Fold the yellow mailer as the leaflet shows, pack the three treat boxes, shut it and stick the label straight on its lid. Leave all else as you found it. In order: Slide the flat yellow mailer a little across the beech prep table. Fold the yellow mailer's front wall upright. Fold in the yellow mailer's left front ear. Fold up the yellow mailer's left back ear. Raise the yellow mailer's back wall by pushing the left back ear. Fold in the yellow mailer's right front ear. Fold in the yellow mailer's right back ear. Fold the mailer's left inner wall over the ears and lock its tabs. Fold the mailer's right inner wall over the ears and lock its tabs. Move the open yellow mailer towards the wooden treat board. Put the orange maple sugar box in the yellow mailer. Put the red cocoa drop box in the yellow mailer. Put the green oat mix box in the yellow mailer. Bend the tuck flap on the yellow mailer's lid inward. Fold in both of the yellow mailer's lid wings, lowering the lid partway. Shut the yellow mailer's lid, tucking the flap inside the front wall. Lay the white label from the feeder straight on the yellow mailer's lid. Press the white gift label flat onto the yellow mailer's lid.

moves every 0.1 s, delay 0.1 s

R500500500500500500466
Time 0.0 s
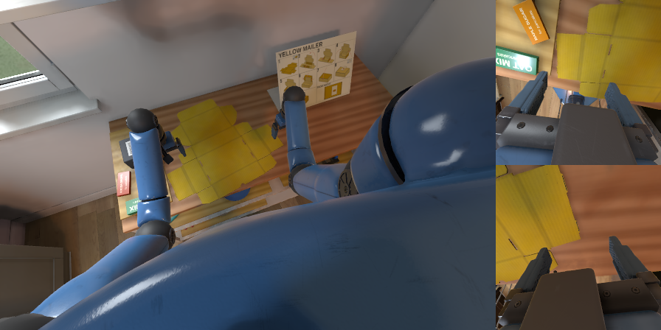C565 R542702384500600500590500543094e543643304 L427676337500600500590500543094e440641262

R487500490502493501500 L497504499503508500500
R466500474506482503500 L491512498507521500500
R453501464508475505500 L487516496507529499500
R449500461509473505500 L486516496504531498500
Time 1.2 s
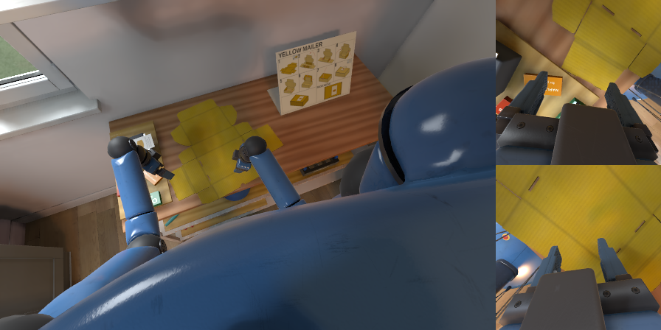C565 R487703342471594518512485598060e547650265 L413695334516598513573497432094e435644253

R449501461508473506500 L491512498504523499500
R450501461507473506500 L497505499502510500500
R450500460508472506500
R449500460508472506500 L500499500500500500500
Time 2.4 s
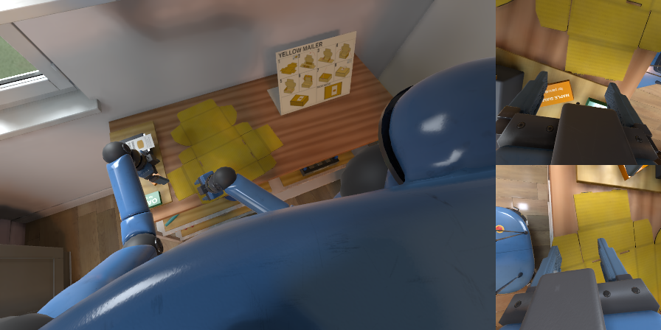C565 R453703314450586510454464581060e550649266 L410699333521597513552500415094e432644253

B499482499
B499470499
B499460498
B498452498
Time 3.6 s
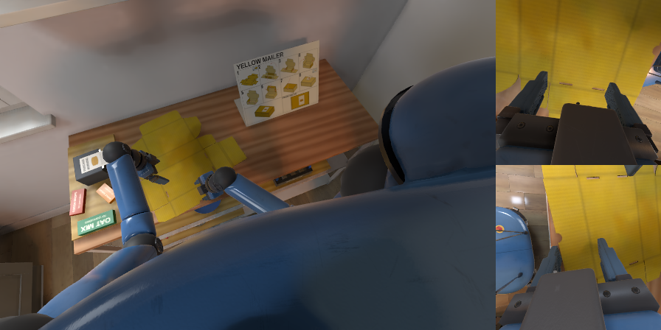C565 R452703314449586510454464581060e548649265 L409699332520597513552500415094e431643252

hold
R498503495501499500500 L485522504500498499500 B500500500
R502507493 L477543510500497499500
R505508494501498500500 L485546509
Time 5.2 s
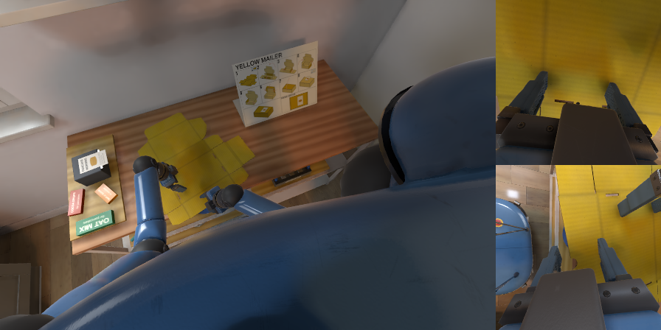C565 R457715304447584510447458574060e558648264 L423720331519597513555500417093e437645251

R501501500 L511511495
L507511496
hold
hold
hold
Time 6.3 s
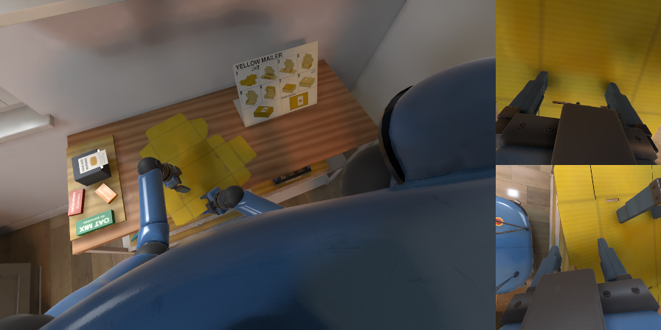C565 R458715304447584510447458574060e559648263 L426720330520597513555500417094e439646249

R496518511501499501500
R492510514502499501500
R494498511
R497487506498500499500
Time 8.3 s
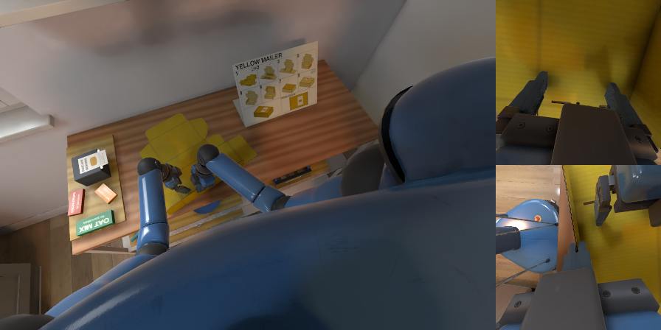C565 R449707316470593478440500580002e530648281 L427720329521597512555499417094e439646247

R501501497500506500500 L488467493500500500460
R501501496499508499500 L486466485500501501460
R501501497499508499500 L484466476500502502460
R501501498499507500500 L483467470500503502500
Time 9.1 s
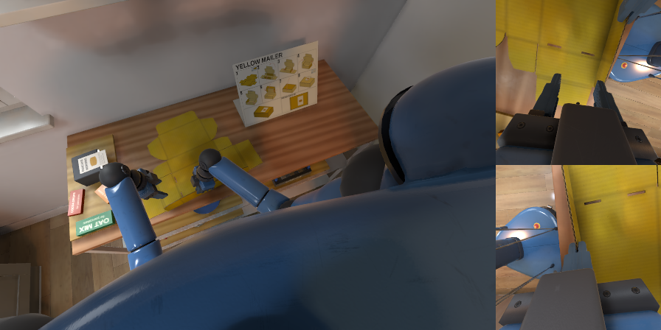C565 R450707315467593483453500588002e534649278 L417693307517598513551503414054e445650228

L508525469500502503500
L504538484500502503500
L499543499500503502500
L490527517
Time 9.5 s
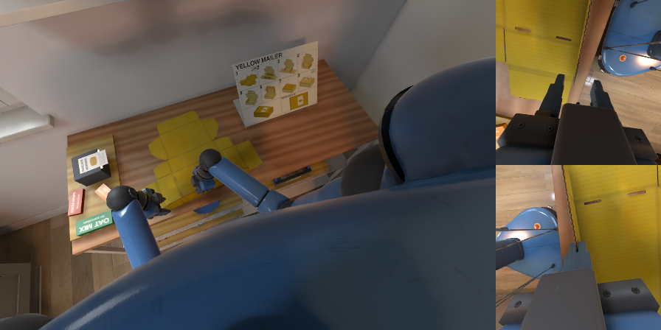C565 R450707315467593483453499588002e534649278 L419703297514598513548505412044e449650220

L484509532501500499500
L489501539502500499500
L499499540502500499500
L512499538
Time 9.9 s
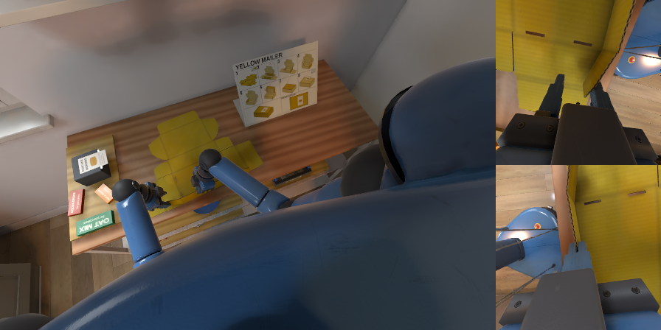C565 R450707315467593483454500589002e534649278 L415711308515598514546506412044e444649230

L522499534501500499500
L531499524502500498500
L537499512502500498500
L537498495
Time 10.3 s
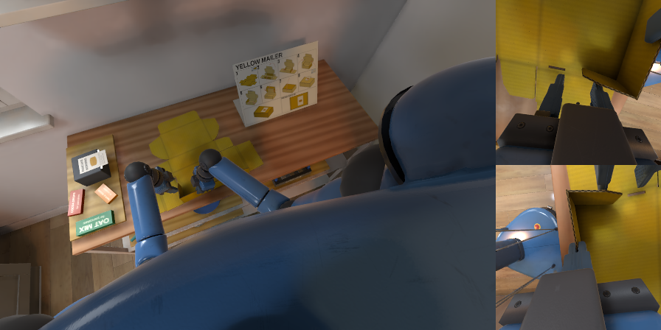C565 R450707315467593483454500589002e534649278 L423711323517597516547506412044e441648239

L532498483501500498500
L519499486
L504499499501500499460
L485499519501500499460
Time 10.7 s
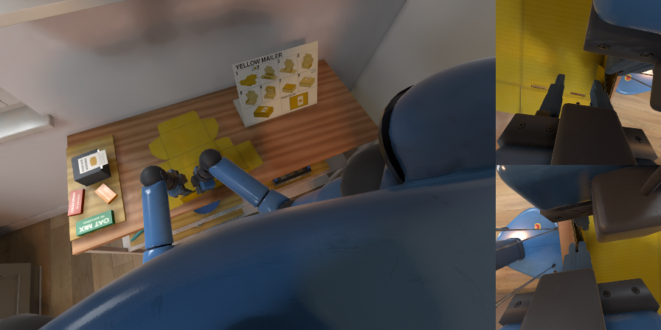C565 R450708315467593483453500588002e534649278 L436710320518597517547507412043e445649232

R498501502 L466497539501500500460
L453495539
L446495528501500500500
L442496513502500500472
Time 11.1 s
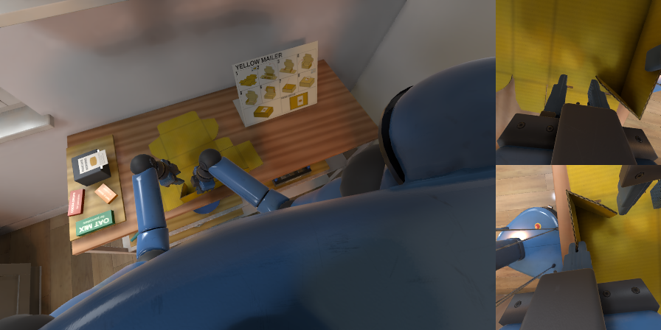C565 R450707315467593482453500588002e533649278 L424708332519596518546508412028e439647246

L439496501
L438496497501500501500
L442497497502500501500
L464499499
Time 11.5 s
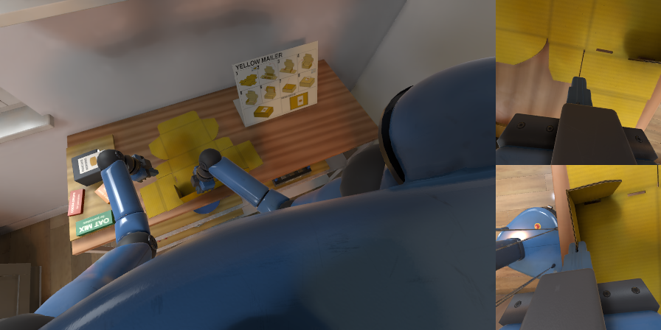C565 R450707315467593483454500589002e533649278 L397707334520596520546509412000e427642255

L488499500
hold
hold
R500501500500500500500
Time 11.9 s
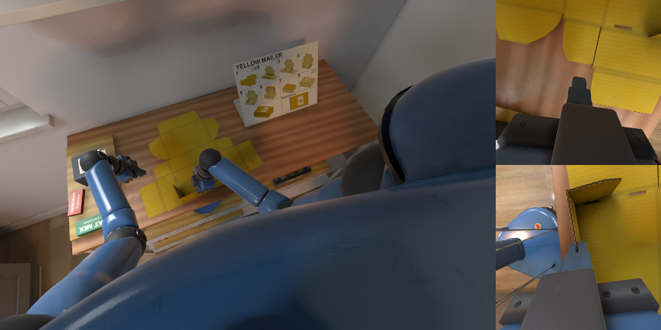C565 R450707315467593483454500589002e534649278 L387706334519596522546511412000e423640257

hold
R500495500502500501500 L497506505
R501485499505500502500 L490515514
R501477498507500503500 L489520518
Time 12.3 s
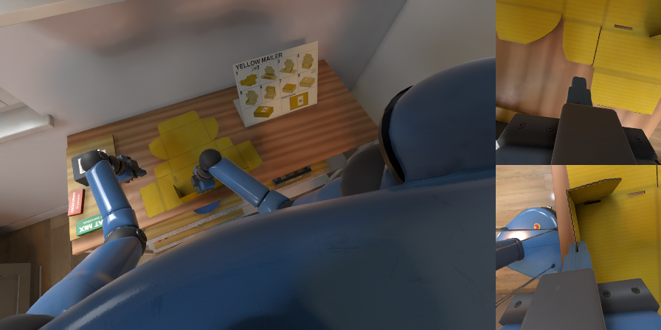C565 R450707315466593484454498589002e534649277 L387708335519596521546511412000e422639258

R501475498507500504500 L494522514
R501475498507500504500 L500520508
R501475497508500504500 L503516504
R501481497506500503500 L505510503
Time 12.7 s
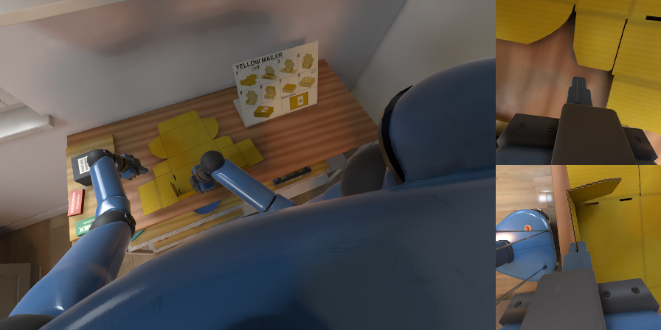C565 R450695314460592496454484588002e541650272 L385718341519596521546510412000e416632268

R501491499 L507504503
L507502504
L507501504
L509495505
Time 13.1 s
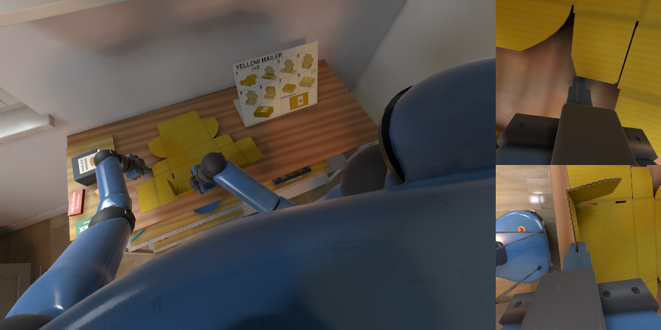C565 R451691314458591500455479587002e542650272 L387720342519596521546511412000e416632269

L512486505
R499503499498499499500 L517480506
R497510500495498499500 L522478507
R496516501492498498500 L528482509
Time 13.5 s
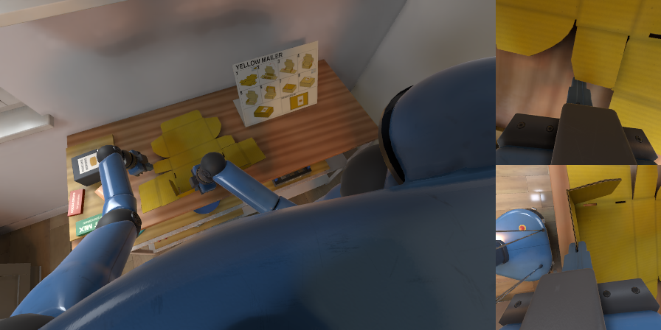C565 R451692314461592499456482588002e541650272 L392715345518596522547511412000e421634267

R497519502491498497500 L533486511
R498519502491498497500 L535494512
R499518501492499496500 L534503511
R500518501495500497500 L529511509
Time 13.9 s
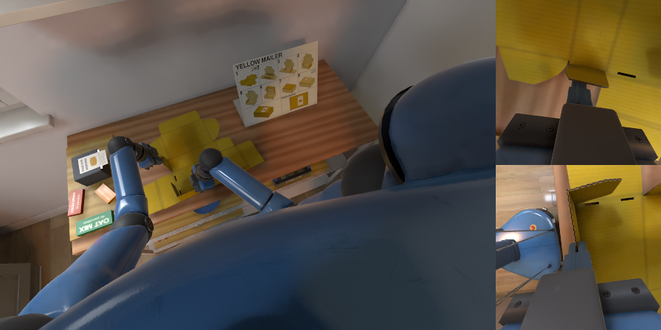C565 R450700314465593487454495589002e536649276 L405709349518596521546511412000e427637266

R500518501 L522518507
R500514500499500499500 L516520506500500500500
R499506500 L511519504
L506514503500500500540
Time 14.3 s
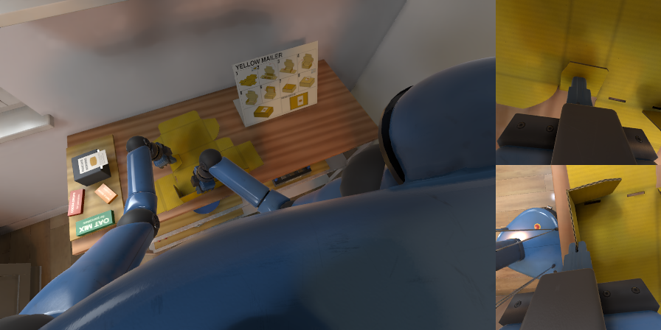C565 R450707315467593483454500589002e534649278 L415716353518596521546511412000e430636269

L501506502500500500540
R500501500 L498498500499500501540
R500501500500499499500 L495491497497499504540
L492487496496499506540
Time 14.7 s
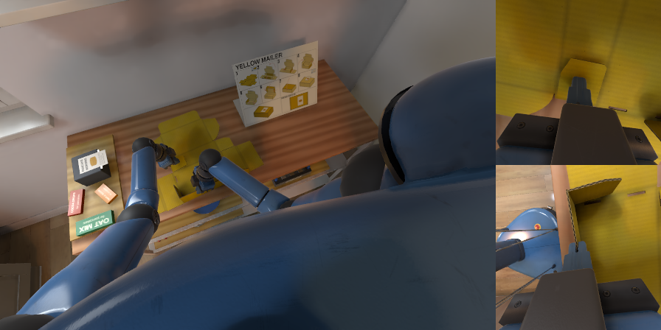C565 R450707315467593483454500589002e534649278 L416719354518596520546510412000e430635271

L492486496496499506540
L494489497496499505540
L497495498498500503540
L499499500500500501539
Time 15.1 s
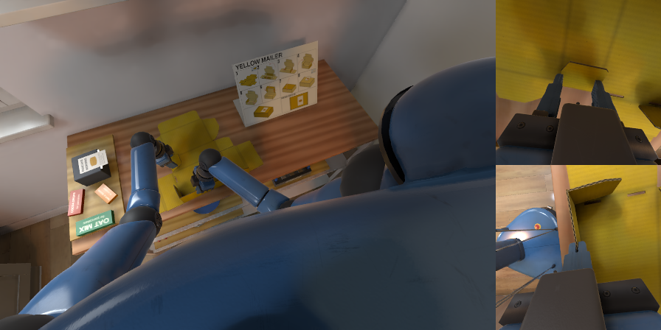C565 R450707315467593483454500589002e533649278 L413713352509599515547509412055e432636270

L500500500
hold
hold
hold
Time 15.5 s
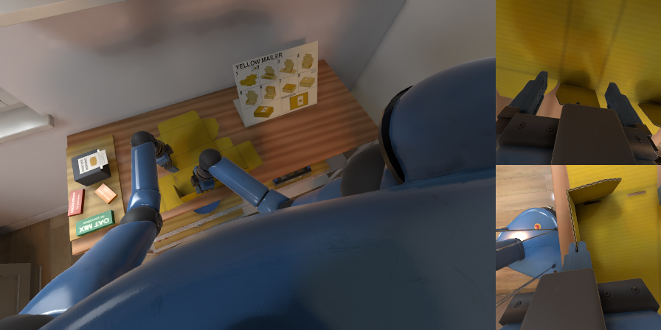C565 R450707315467593483454500589002e534649278 L413713352508599515547509412094e432636270

hold
hold
hold
hold
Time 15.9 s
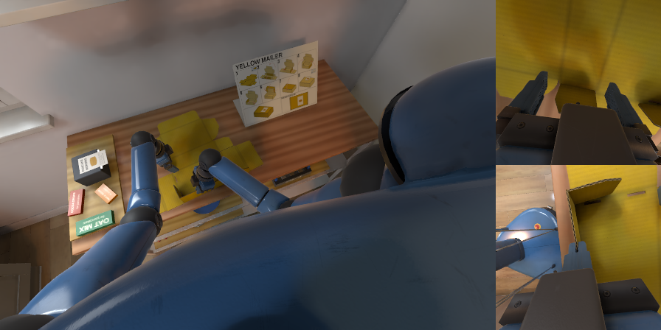C565 R450707315467593483454500589002e534649278 L413713352508599515547509412094e432636270

L496503496
L492505492
L490506490
L491505490
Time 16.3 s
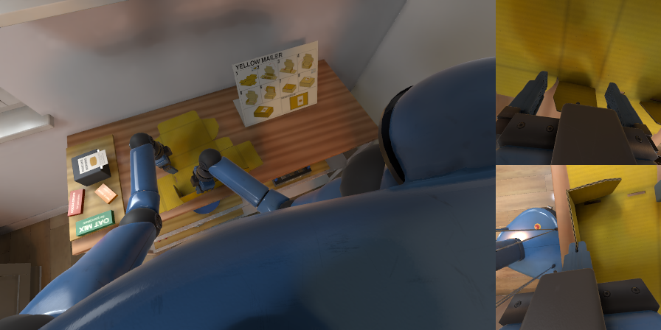C565 R450707315467593483454500589002e533649278 L411714350508599515547509412094e431636268

L497501489499500499500
L503495489
L505489490499501499500
L506485490497501499500
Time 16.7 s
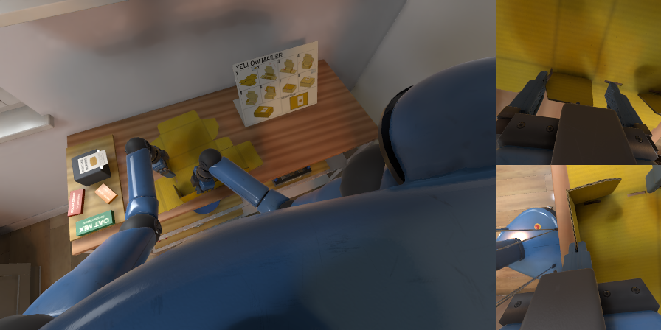C565 R450707315467593482453500589002e534649278 L410714345509599514547508412094e432639263

L507483486496500499500
L509483482496500498500
L512484478496500497500
L514487474495500497500
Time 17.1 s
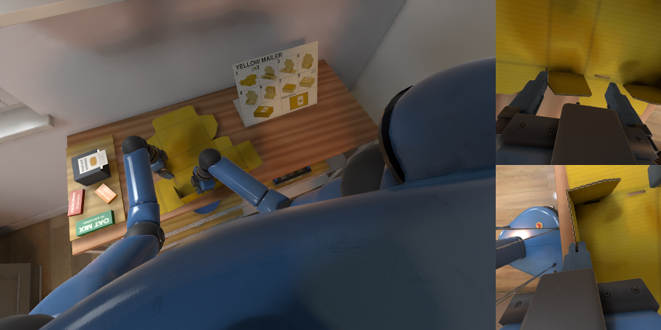C565 R450707314468593481452501588002e533649278 L412706341510599511547505412094e434641260

L516493470
L517498468
L516503469
L513506474
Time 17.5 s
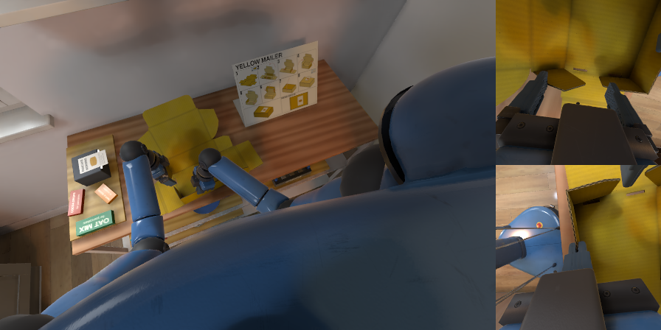C565 R450707315468593481452501588002e533649278 L419701329512599509547503412094e439647246

L509508482
L505509489497500499496
L502511495
L500513499
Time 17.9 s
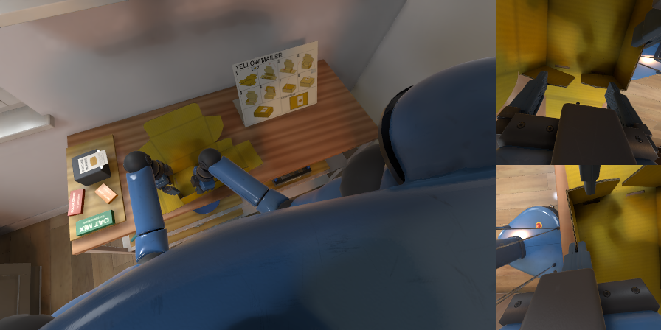C565 R450707315468593481452501588002e533649279 L422702322512599508547502412094e440648242

L499513500
hold
hold
hold
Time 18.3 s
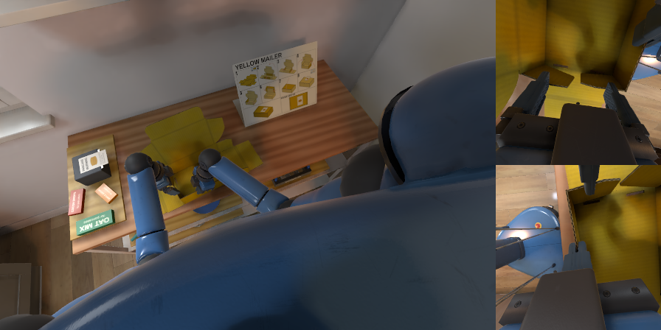C565 R449708315467593482452500588002e532649279 L422703323511599509547503412089e440648242

hold
hold
L502512498497500498490
R499501503501502500500 L503512496
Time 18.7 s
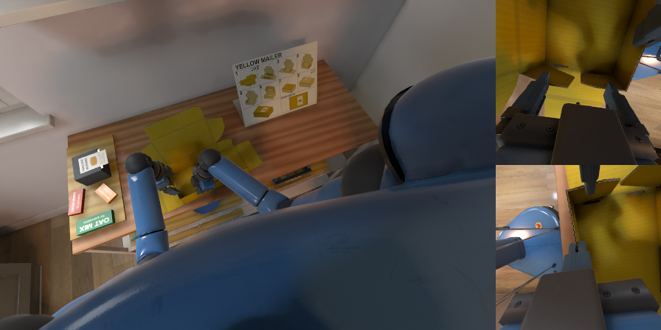C565 R449708315467593482452500588002e533649279 L422702323511599510547504412090e440648242

hold
hold
L500509500
hold
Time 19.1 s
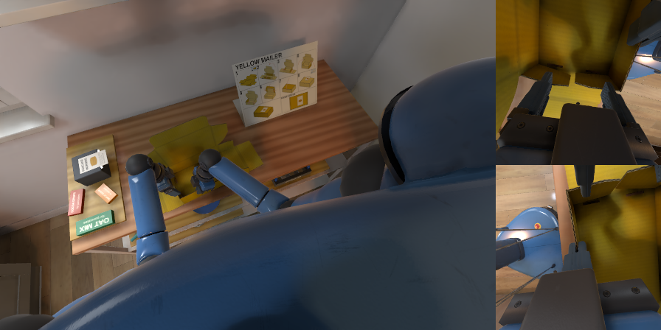C565 R450707315467593483454500589002e533649279 L423704321512599507546500411079e441648241

hold
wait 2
R500501501501500500532
hold
hold
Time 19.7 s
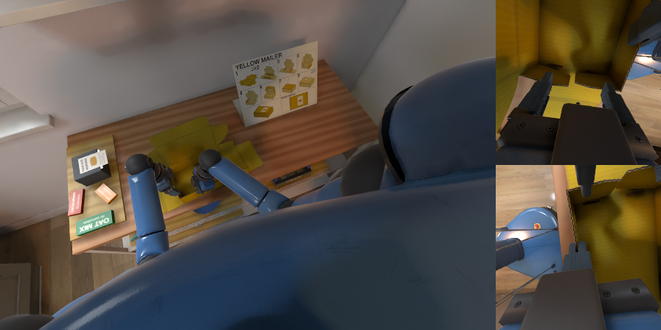C565 R450707315467593483453499589002e533649278 L423704321513599507547500412080e441648241

hold
hold
R499501501
hold
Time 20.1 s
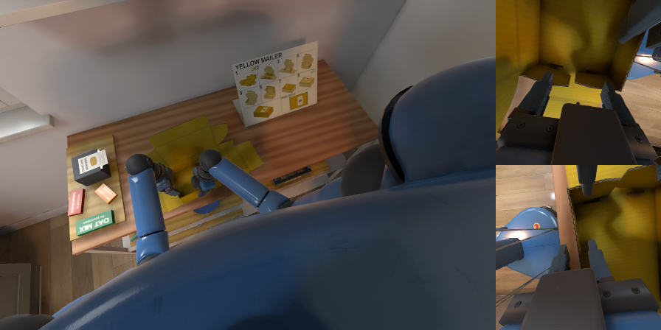C565 R450708315467593484454499589034e534649278 L423704321512599507547501412079e441648241

hold
R511501507500500498500
R533503519502500495500
R549504528503500494500
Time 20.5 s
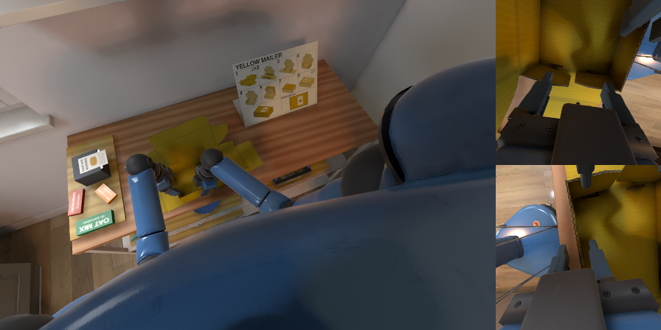C565 R454708317469594484453499589034e534649278 L423704321512599507547501412079e441648241

R553504530503500493500
R553504529503500492500
R552504529504500492500
R552504530504499492500
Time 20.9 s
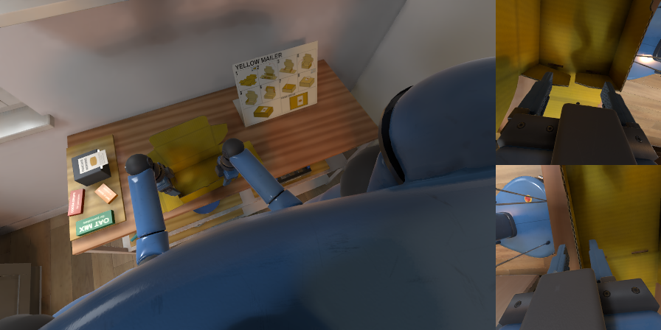C565 R480710331480597490453500589034e541650274 L423704321512599507547501412079e441648241

R553504530504499492500
R537503532503500494500
R507501535502502497500
R482500533502502499500
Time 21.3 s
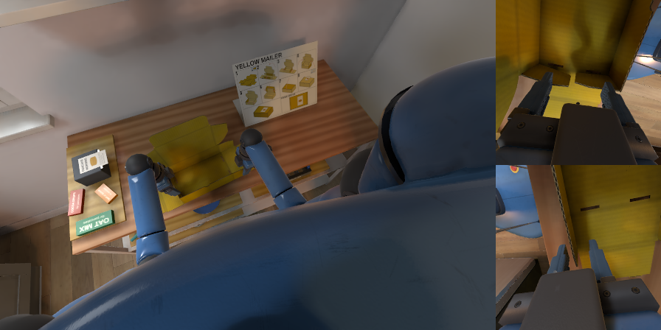C565 R495711343487599494453500588034e541650276 L423704321512599508547501412079e441648241

R469500525502502500500
R463499514502503501500
R461499504502503501500
R463499492502502501500
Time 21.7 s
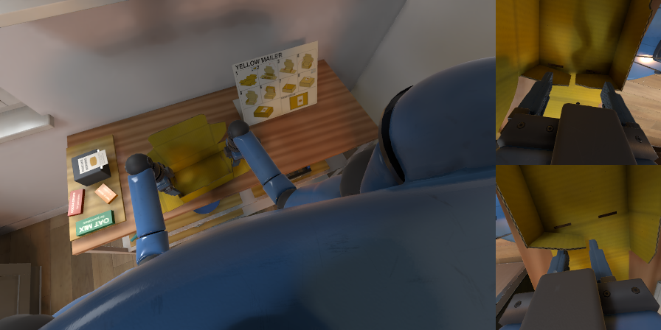C565 R480711351486599497457497590034e532647287 L423704321512599507547501412079e441648241

R468499481502502502500
R478499471502502502500
R491499465502502501500
R499499472501502501500
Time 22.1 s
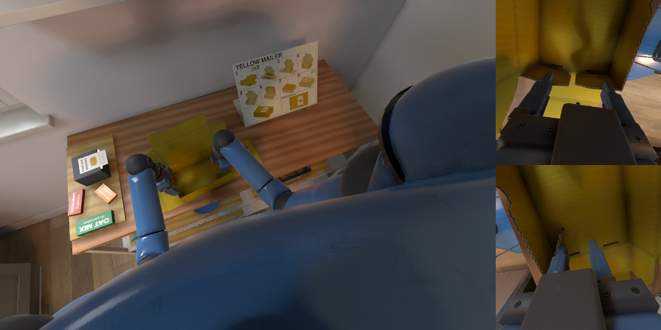C565 R470710340485599501460493591034e534648281 L423704321512599507547501412079e441648241

R501500487
R497502510499502502466
R491504535498505503500
R494504548498509506500
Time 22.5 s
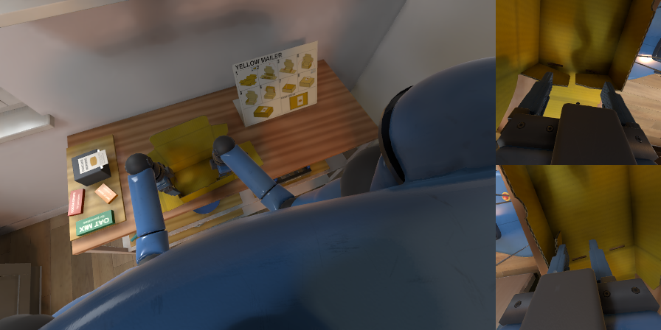C565 R469710340483598501463492593034e535649280 L423704321512599507547501412079e440648242

R507503548497514510500
R523502541496517513500
R537501533496517513500
R544501528497518512500
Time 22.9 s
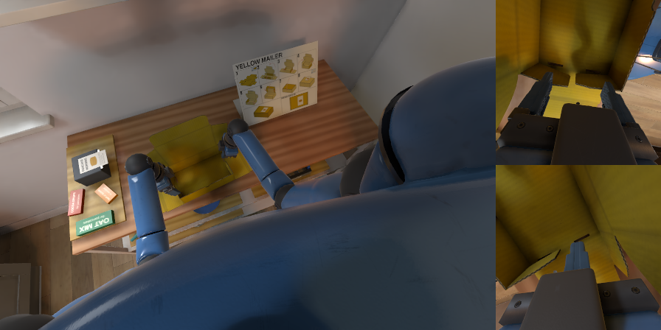C565 R478711361465594501488494599000e534647290 L423704321512599507547501412079e441648241

R544500527497518512500
R531500533497517512500
R511501544497516511500
R488501542497512508500
